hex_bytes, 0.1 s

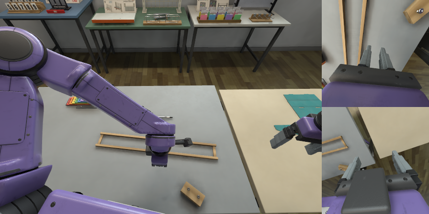R 416 429 180, 0 100 0, 98 0 -19, 94. L -3 551 179, -1 100 1, -5 1 -100, 26. Base. Camera 1449, 0 79 62, 100 0 0

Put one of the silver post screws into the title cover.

8008008008008008000009008CA7F78017FC822B8B800800800
